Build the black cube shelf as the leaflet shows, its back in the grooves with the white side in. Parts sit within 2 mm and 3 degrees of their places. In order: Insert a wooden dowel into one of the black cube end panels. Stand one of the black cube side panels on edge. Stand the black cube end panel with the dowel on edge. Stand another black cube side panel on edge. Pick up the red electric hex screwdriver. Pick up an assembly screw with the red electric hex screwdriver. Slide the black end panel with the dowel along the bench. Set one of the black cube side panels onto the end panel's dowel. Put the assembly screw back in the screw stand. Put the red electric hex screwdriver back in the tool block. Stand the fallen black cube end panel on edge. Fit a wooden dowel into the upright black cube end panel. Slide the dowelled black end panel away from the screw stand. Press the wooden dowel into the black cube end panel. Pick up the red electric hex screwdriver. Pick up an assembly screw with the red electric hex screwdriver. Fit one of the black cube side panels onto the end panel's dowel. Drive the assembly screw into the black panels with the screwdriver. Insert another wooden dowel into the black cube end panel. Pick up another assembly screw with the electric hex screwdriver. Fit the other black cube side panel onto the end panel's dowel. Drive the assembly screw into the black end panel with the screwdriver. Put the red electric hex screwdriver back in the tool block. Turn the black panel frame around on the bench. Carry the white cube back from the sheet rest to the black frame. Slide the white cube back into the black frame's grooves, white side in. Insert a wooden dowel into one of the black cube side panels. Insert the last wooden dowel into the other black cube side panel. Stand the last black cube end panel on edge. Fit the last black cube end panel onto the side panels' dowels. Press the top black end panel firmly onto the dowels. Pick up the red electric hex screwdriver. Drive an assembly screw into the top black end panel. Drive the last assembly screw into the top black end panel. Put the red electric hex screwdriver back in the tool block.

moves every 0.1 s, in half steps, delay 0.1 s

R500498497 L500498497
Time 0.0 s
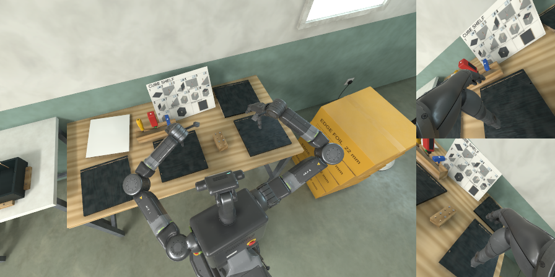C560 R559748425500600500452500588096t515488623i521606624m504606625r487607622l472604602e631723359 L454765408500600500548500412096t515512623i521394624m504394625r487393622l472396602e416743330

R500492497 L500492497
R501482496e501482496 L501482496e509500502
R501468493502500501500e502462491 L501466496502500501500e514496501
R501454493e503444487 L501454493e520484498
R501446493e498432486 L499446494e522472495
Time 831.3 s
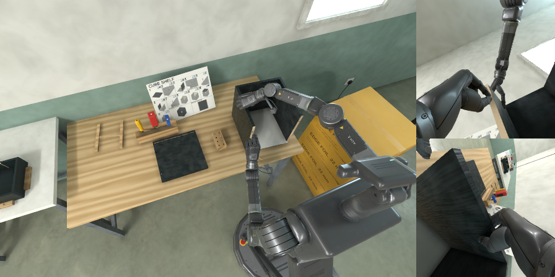C560 R548756454483587547407502464008t516535624i521558625m505557625r488556622l472555609e630696390 L559760406498496600499600504000t515460623i518450625m506455563r490457556l478458551e555783282

Lt501497498i500502499m500499499r500499498l500500499
Rt504545473l501498499 Lt501500499i500499500m500500501r499500500l501500500
L497498500m500501503r500501502l501501502
L497498503t500499500m500501504r500501504l501501503
Lt499503501i499498501m500501511r500502510l501503508
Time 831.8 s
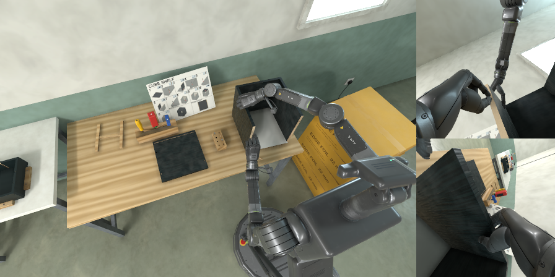C560 R548756454483587547407502464008t516535624i521558625m505557625r488556622l473555609e631696390 L559760406498496600498600504000t515461623i518449625m506455564r490458556l478458551e555783283

Lt500501501i499499501
Lt500499501l500501505
Li500501500
Lt500497500i500501500
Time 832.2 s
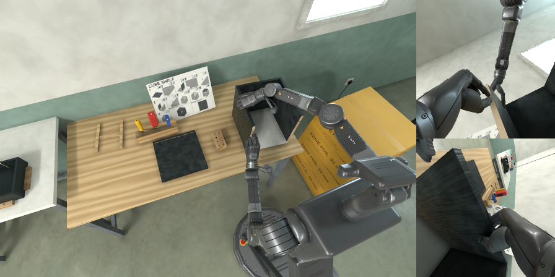C560 R548756454483587547407502464008t516535624i521558625m505557625r488556622l473554609e631696390 L559760407498496600498600504000t515463624i517447626m506457574r490460566l479461559e555782283

Lt500496500i500501500
Lt500499499i500502499
Lt501494498i501509497m500500498r500500499l501500499
Lt502489496i502513495m500500497r500500497l501500497
L498496496t501492498i501509497m500500497
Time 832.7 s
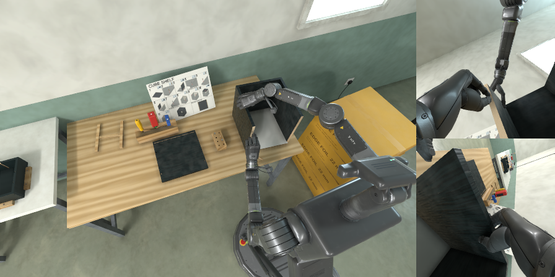C560 R548756454483587547407502464008t516535624i521558625m505557625r488556621l473554609e631696390 L559760407498496600498600504000t514460624i517449625m506456574r490459566l479461560e555782283

Lt501496499i501504499m500500497r500500497l501500497
Lt501497499m500500497r500500497l500500497
Li501504499m500500497r500500497l500499498
Lr500499498
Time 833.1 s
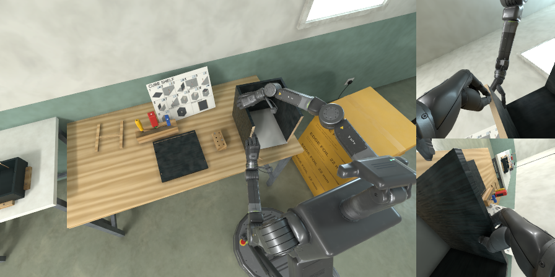C560 R548756454483587547407502464008t516535624i521559625m505557625r488555621l473554609e631696390 L559760407498496600498600504000t514460624i517449625m506456570r490460563l479461556e555783283

Rt503545473l501498499
hold
hold
Li501503499
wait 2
Li500501499
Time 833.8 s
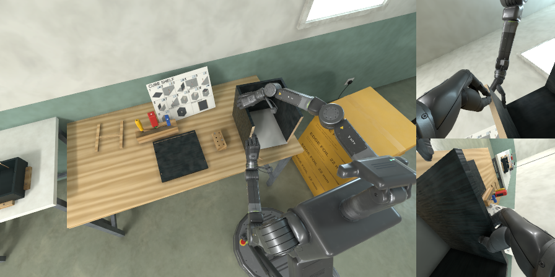C560 R548756454484587547407502464008t516535624i521559625m505557625r488555621l473554609e631696390 L559760406498496600498600504000t515461624i518450625m506456568r490459560l479460555e555783283

Lt500496499m500500501r500500501l500500501
Li499500500m500500502
Lt500497499r500500502l500500502
Li500499500m500500502
Lt501495498i501502499m500499500l501500500
Lm500500499r500500499
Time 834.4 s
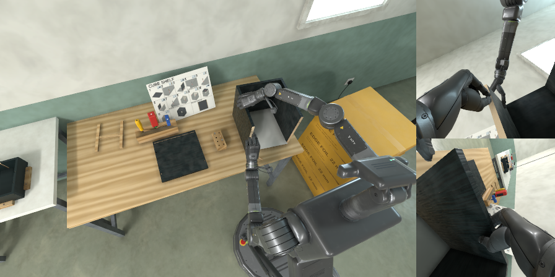C560 R548756454484587547407502464008t516535624i521559625m505557625r488555621l473554609e630696390 L559760407498496600498600504000t514461624i517449625m506456570r490459562l478460556e555783283

Lt500496499
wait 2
Lt501496498i500499500
Lm500500501
Lr500500501
Rt502545473l500499500 Lt500495499m500499500r499500500
L501498493m500500499r500500499
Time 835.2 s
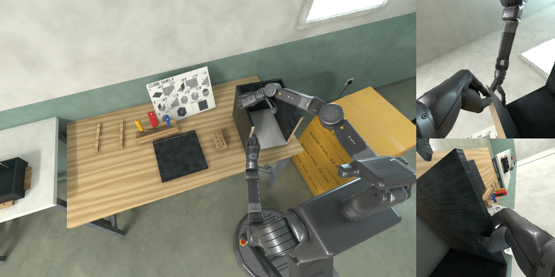C560 R548756454484587546407501464008t516535624i521559625m505557625r488555621l473554609e630696390 L559760406498496600498600504000t514462624i518451625m506456570r490459562l479460556e555783283

L503498487
L502498481m500500499l500500499
L502498481t500496498
L503498484
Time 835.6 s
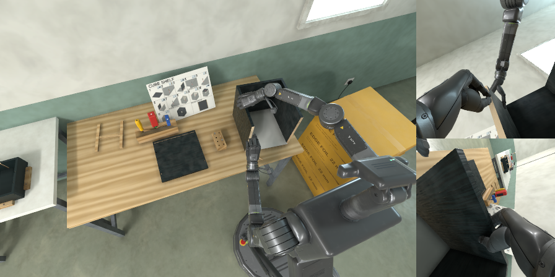C560 R548756454483587547407501464008t516535624i521559625m505557625r488555621l472554609e631696390 L559760404498496600498600504000t514462624i518451625m506456569r490459561l479460555e555783281

hold
hold
hold
Rt501545473m499488494l501498499 Lt501496499
hold
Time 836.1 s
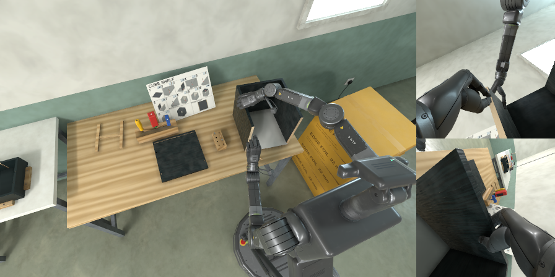C560 R548756454483587547407501464008t516535624i521559625m505557625r488555621l472554609e631696390 L560760403498496600498600504000t514462623i518451625m506456568r490459561l479460555e555783280

hold
Rm501490495
hold
R500498497500500500500
hold
Li500498500
hold
Rt501539479i499477490m502491496r501494497l501499500
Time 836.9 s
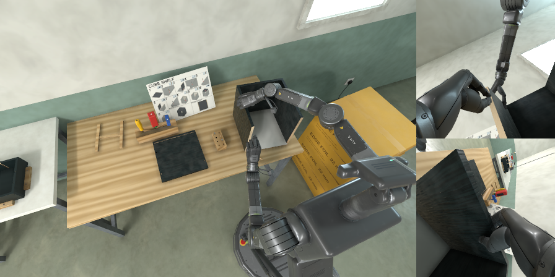C560 R548756454484587546407502464008t516535624i520559625m502557625r488555621l472554609e630696390 L560760403498496600498600504000t514462624i518451625m506456568r490459561l479460555e555783280

Rt499518494i500490497m501496499r500498499
Rt500499500i499500500m499500500r500501500l500501500 Lt500497499
Ri499501500m499501500
Rt499500499i499502499m499502499r500502500l499502500
Rt500500499i500503500m500503500r500503500l500503500
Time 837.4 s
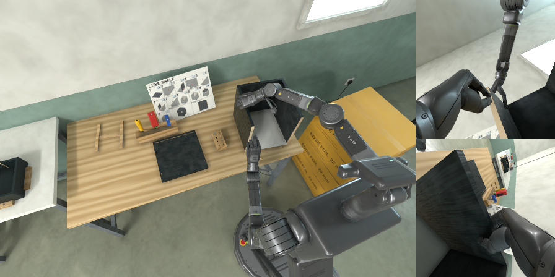C560 R548756454484587546407502464012t516532625i521559626m502557625r488556621l473554609e631696390 L560760403498496600498600504000t514462624i518451625m506456568r490459561l479460555e555783280

Rt500498499i500505500m500505500r500506500l500506500
Rt500493499i500510500m501510500r500511500l500511500
Rt499488499i500513500m501513500r500514500l500514501
Rt499489500i500509500m501510500r500512500l499512501 L500498497
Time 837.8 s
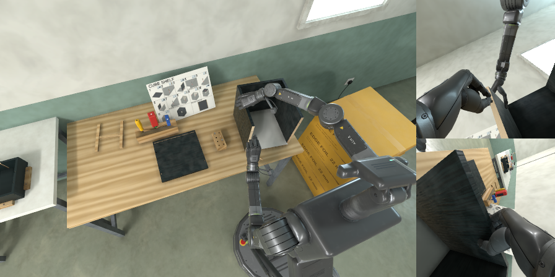C560 R548756454484587546407501464023t516527624i521566625m502564625r488563621l472562609e631696390 L560760403498496600499600504000t514462624i518451625m506456568r490459561l479460555e555783280

Rt500496500i500503500l500510500
Rm501502500
hold
hold
